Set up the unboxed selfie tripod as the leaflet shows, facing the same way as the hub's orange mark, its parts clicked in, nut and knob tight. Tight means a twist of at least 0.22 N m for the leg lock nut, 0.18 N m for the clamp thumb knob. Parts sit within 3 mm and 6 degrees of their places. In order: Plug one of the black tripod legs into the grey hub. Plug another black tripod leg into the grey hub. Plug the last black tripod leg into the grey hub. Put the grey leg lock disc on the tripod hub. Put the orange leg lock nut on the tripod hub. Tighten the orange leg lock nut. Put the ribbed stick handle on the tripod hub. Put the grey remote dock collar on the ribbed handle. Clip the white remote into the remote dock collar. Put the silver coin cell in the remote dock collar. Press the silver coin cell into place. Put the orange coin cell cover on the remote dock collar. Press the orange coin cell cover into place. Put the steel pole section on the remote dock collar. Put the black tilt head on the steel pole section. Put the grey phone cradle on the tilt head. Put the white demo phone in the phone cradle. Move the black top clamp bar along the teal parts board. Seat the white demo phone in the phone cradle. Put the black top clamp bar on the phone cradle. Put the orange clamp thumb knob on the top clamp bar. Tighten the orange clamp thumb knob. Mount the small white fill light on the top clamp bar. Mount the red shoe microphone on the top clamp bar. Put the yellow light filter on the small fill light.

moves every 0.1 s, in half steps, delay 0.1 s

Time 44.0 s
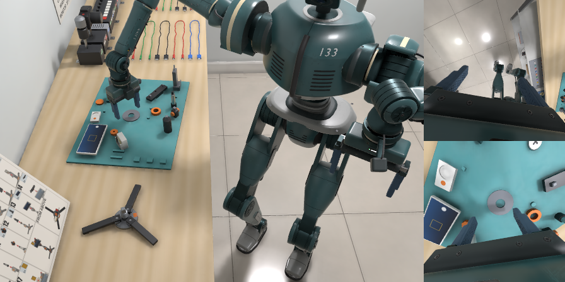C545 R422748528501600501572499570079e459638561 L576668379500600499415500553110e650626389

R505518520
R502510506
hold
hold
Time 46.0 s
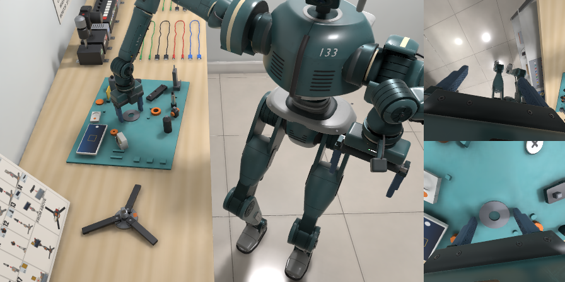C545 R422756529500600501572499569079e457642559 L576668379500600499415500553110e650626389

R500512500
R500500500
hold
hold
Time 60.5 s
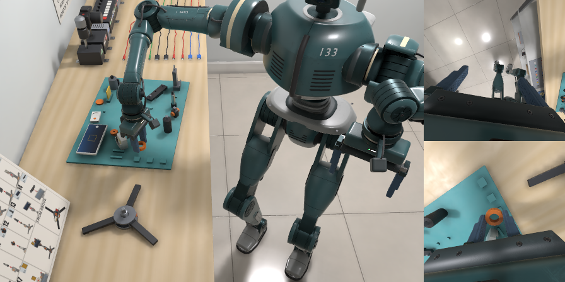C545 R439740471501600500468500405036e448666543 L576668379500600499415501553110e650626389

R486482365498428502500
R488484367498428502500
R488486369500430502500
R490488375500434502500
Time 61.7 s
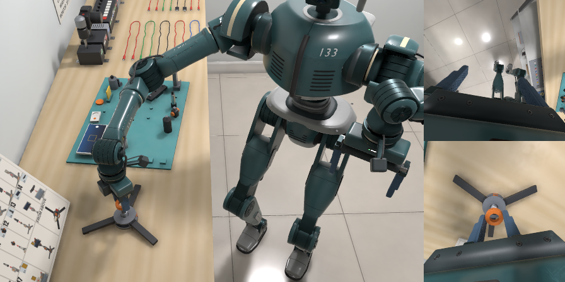C545 R433739416501600500564500423036e450680488 L576668379500600499415501553110e650626389

hold
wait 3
R500502500
R498508500
R498512500
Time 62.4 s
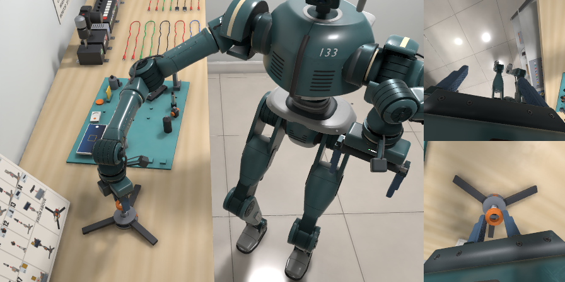C545 R434740416501600500564500423036e450680488 L576668379500600499415500553110e650626389

R498512500
R500512500
R500512500
R500512500
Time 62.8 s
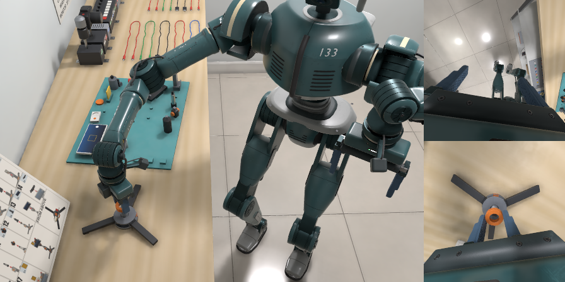C545 R433743416501600500564500423036e451681488 L576668379500600499415500553110e650626389

R500510500
R500510500
R500512500
R500512500
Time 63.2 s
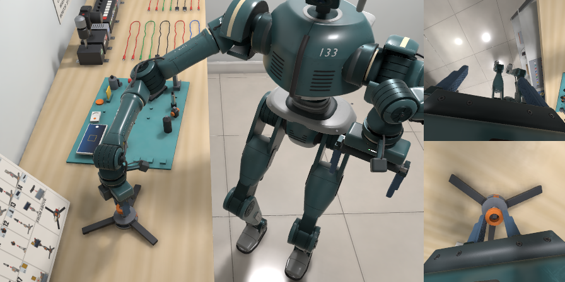C545 R433745416501600500564500423036e451682488 L576668379500600499415500553110e650626389

R500512500
R500510500
R502512500
R500512500
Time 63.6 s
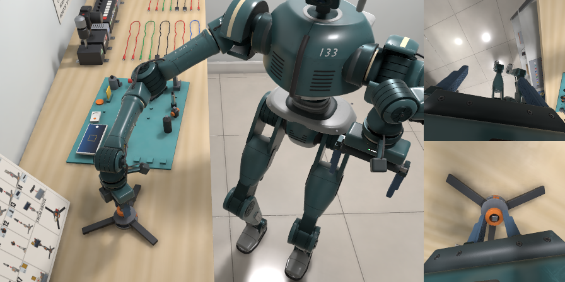C545 R433747416501600500564500423036e452683487 L576668379500600499415500553110e650626389

R500512500
R500510500
R500512500
R500512500
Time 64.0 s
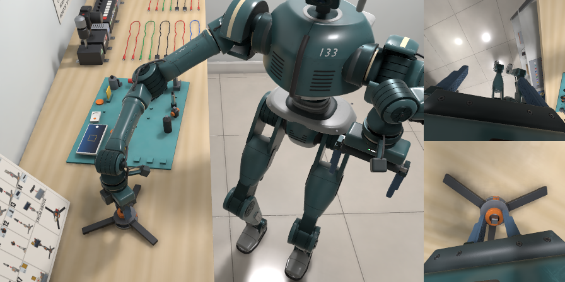C545 R433750416501600500564500423036e452684487 L576668379500600499415500553110e650626389

R500500500
hold
hold
hold
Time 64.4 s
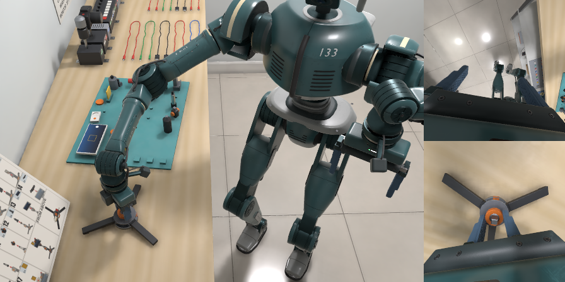C545 R433750416501600500564500423036e452684487 L576668379500600499415501553110e650626389

hold
hold
R500500502500544500500
R502502502500588500500
R502502502500608500500
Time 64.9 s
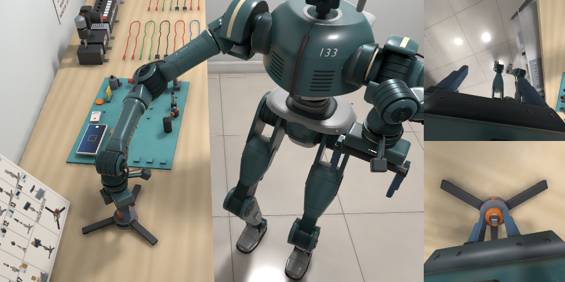C545 R433750416500600500546500411036e452684487 L576668379500600499415500553110e650626389

R502504500500608498500
R502504500500608498500
R502504500500606500500
R502504500500608500500
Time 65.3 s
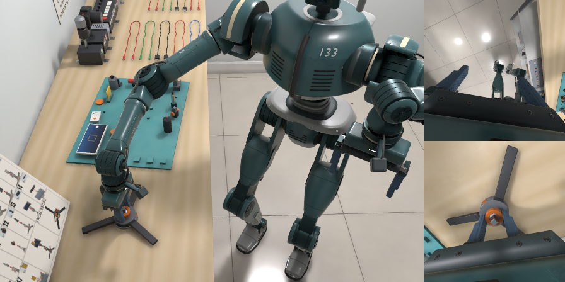C545 R433750416500600500468500405036e453685487 L576668379500600499415500553110e650626389

R502504500500608498500
R502504500500608498500
R502504500500608500500e510518498
R502504498500608500500
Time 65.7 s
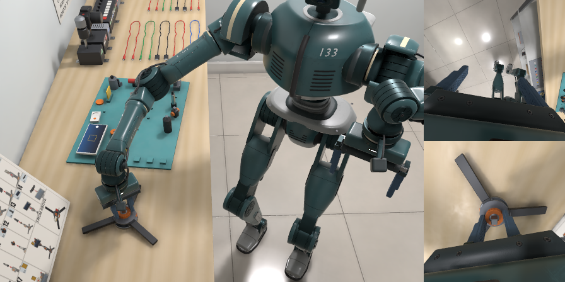C545 R433750416500600500410500456036e454687487 L576668379500600499415500553110e650626389

R502504498500608498500
R502504498500608498500
R500504500500608498500
R500504500500608498500
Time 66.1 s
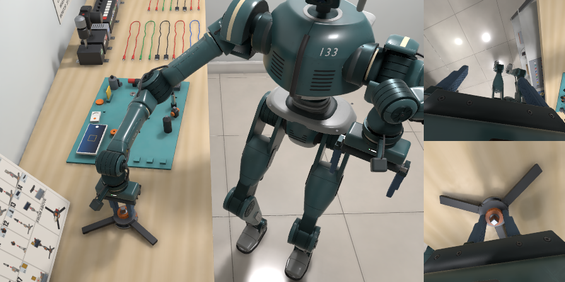C545 R433750416500600501406500533036e456690487 L576668379500600499415500553110e650626389

R500504500500608500500
R500504500500608500500
R500504500498608498500
R500504500498610498500e512520497
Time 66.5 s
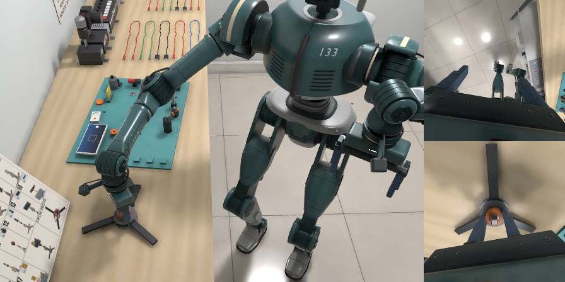C545 R433750416500600501458499591036e457692486 L576668379500600499415500553110e650626389

R500504500500608500500
R500504500500610500500
R500504500500610500500
R500504500500608500500
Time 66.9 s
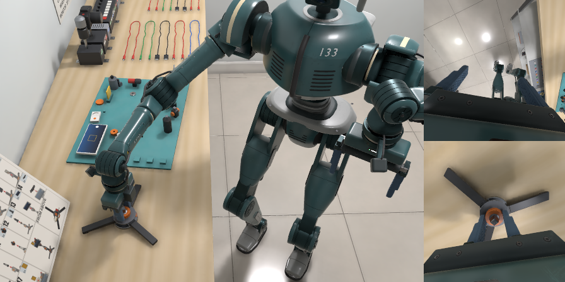C545 R433750416500600501545499589036e460696485 L576668379500600499415500553110e650626389

R500504500500608500500
R500504502500608500500
R500504502500600500500
R500504502500564500500
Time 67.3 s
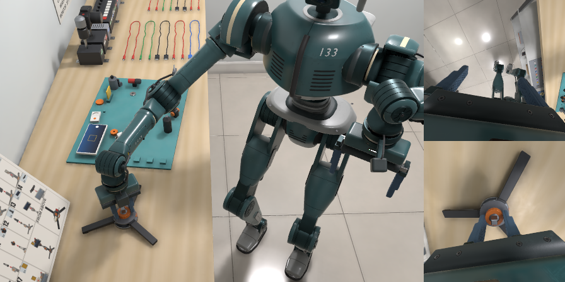C545 R433750416500600500591500541036e462698485 L576668379500600499415500553110e650626389

R502504502500526500500
hold
hold
R500500500500500500500
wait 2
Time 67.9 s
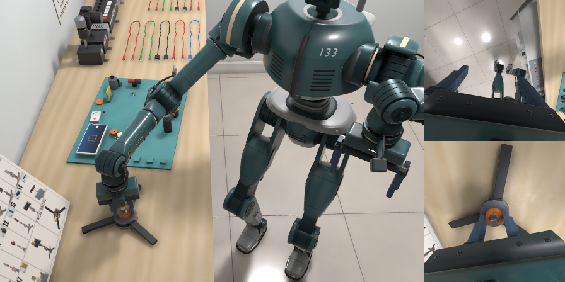C545 R433750416500600500598500521036e463699484 L576668379500600499415500553110e650626389

hold
R500500500500500500510
R500500500500500500509
hold
hold
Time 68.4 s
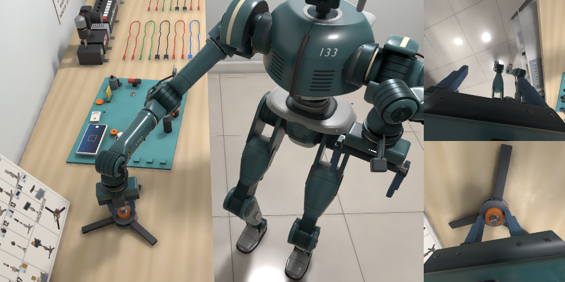C545 R433750416500600500598500521045e463699484 L576668379500600499415500553110e650626389

R500500500500498500500
R500500500500486500500
R500502500500470500500
R500500500500440500500
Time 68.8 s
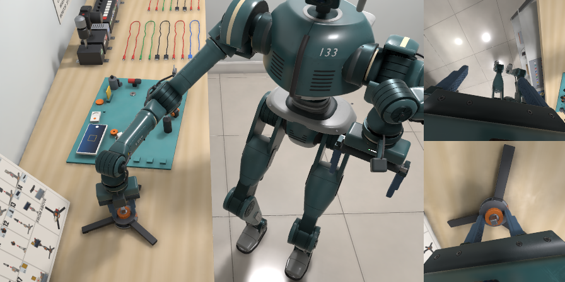C545 R433750416500600500596500528045e463699484 L576668379500600499415500553110e650626389

R500498500500410500500
R500498498498392500500
R500500500498388500500
R500500500500388500500
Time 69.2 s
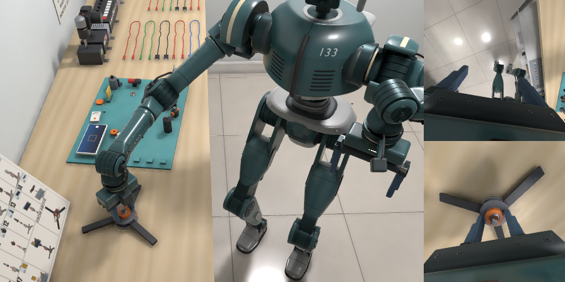C545 R433750416501600500549500587045e459695486 L576668379500600499415500553110e650626389

R500498500500390502500
R500500500500390502500
R500500498500388500500
R500500500500388500500e494492500
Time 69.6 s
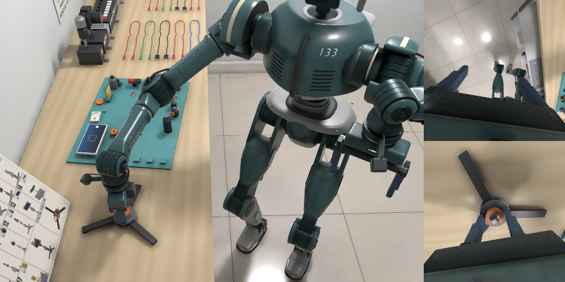C545 R433750416500600500481500598045e458693486 L576668379500600499415500553110e650626389

R500500500500388500500
R500500500500388500500
R498498500500390500500
R500500500500390500500
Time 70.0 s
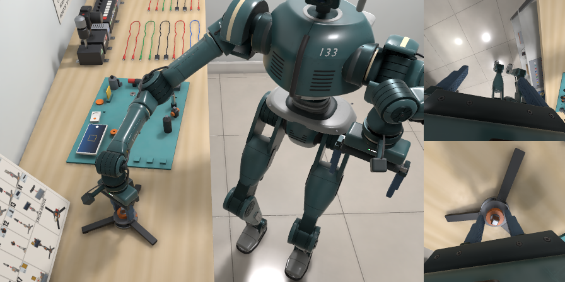C545 R433750416500600501415500552045e456691486 L576668379500600499415500553110e650626389

R500500500498390500500
R500500500498388500500
R500500500500388500500
R500500500500388500500
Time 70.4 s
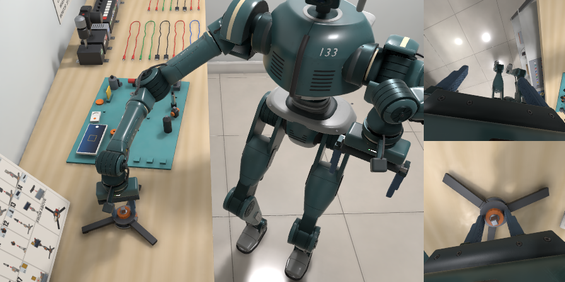C545 R433750416500600500404500473045e454688487 L576668379500600499415500553110e650626389

R500500500500390500500
R500500500500390500500e498496500
R500498500500390500500
R500500500500390500500
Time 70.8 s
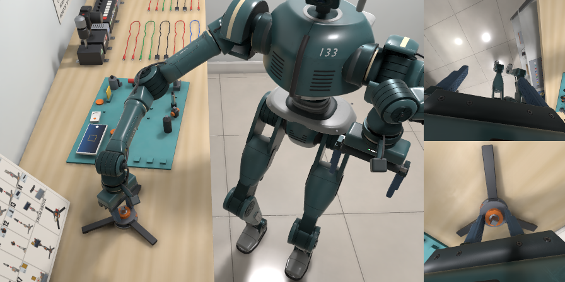C545 R433750416500600500454500411045e453686487 L576668379500600499415500553110e650626389

R500500500500392500500
R500500500500424500500
hold
R500500500500494500500
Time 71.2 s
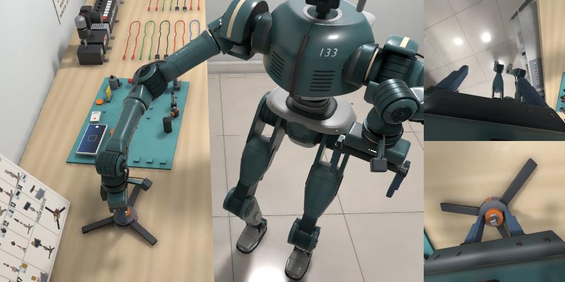C545 R433750416501600500516500401045e453684487 L576668379500600499415500553110e650626389

R500500500500500500460
R500500500500500500460
R500500500500500500460
R500500498500500500490
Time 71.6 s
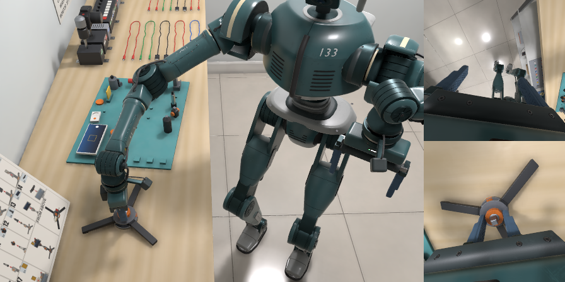C545 R433750416501600501517500401037e452684487 L576668379500600499415501553110e650626389

R500500498500504500490
R500502498500536500490
R500502500500578500500
R500504500500604500500
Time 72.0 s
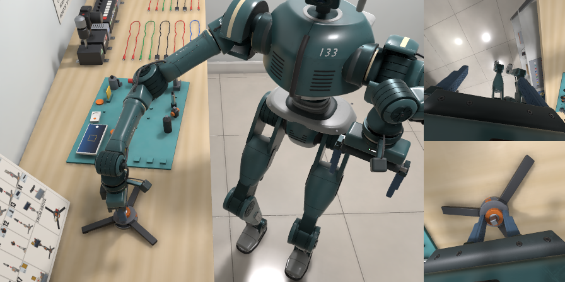C545 R433750416501600501499501400036e453684487 L576668379500600499415500553110e650626389

R500506500500608500500
R500506500500610500500
R500506500500608500500e508516498
R500506500500608500500
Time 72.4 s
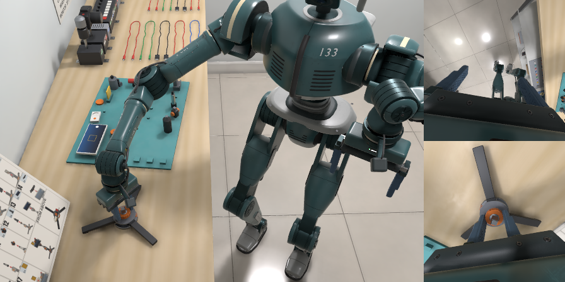C545 R433750416500600500421500439036e454687487 L576668379500600499415500553110e650626389

R500506500500608500500
R502506500500610498500
R502506500500610498500
R502506500500610498500
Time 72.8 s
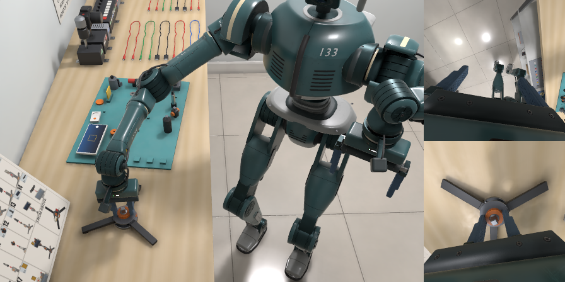C545 R433750416500600500400500504036e455688487 L576668379500600499415500553110e650626389

R502506500500608498500
R502506500500608498500
R502506500500610498500e512520499
R502506500500610498500
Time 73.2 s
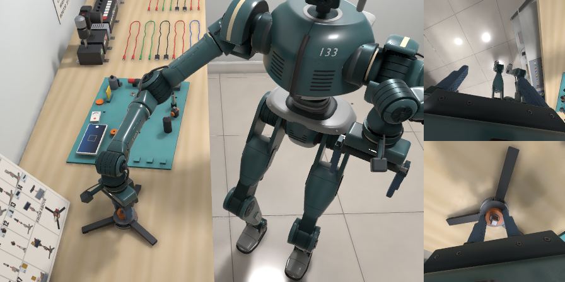C545 R433750416500600501433499574036e456690486 L576668379500600499415500553110e650626389

R502506500500610498500
R502506500498610498500
R502506500498608498500
R502506500500608498500
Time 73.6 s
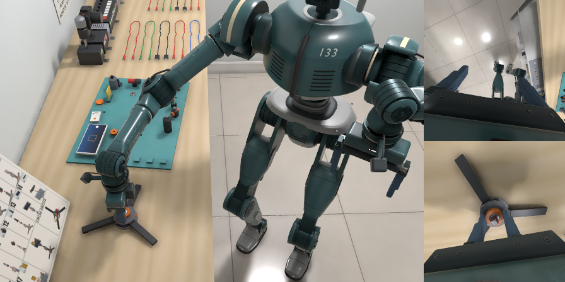C545 R433750416500600500507500600036e458693486 L576668379500600499415500553110e650626389

R502506500500610500500
R502506500500608500500
R502506500500608500500e518518493
R502506500500610500500
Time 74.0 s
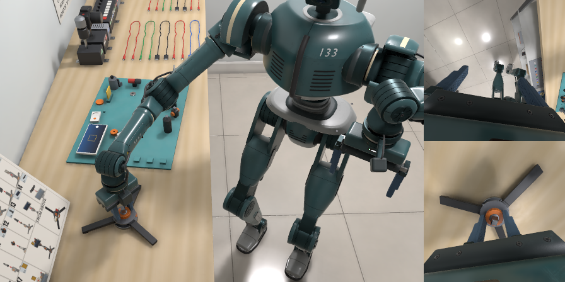C545 R433750416500600501582500557036e461697485 L576668379500600499415500553110e650626389

R502506500500606500500
R502506500500572500500
R502506500500532500500
hold
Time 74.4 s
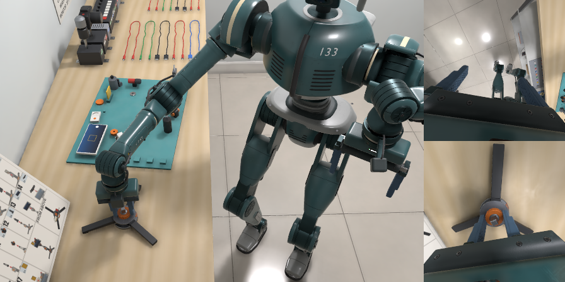C545 R433750416500600501600500507036e463699484 L576668379500600499415500553110e650626389

hold
R500500500500500500500
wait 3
R500500500500500500510
R500500500500500500509
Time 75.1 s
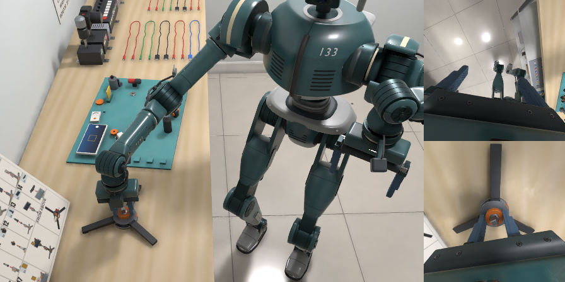C545 R433750416500600501600500506036e463699484 L576668379500600499415500553110e650626389

hold
hold
hold
R500502500500470500500
R500502500500428500500
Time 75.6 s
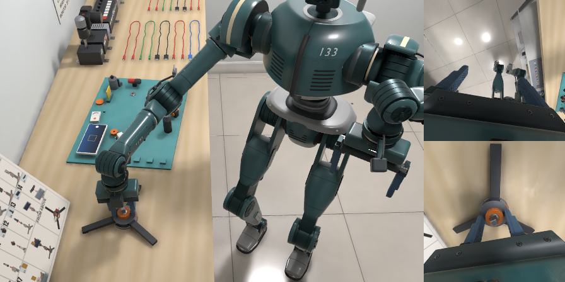C545 R433750416500600501600500509045e463699484 L576668379500600499415500553110e650626389

R500502500500400500500
R500498498500392500500
R500498500500392500500
R500498500498392500500
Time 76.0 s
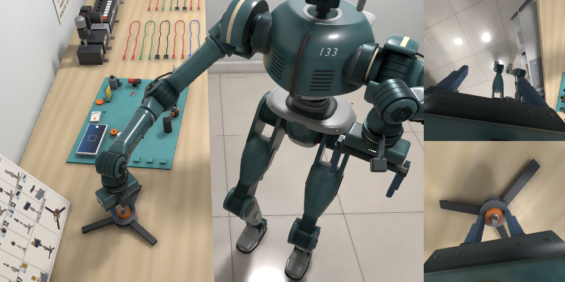C545 R433750416500600501569499572045e461696485 L576668379500600499415500553110e650626389

R500500498498392500500
R500500500500392500500
R500500500500392500500
R500498500500390500500e494492502
